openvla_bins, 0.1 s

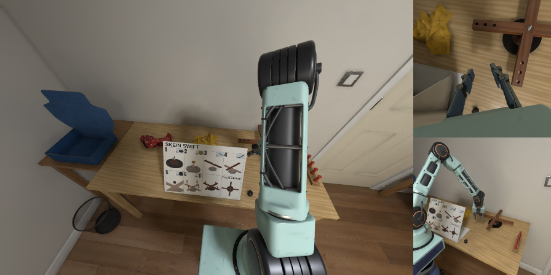R 278 90 803, -19 39 90, 94 -19 28, 48. Base. Camera 780, 0 -69 -73

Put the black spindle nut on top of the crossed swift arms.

127 144 117 121 120 109 88 128 128 128
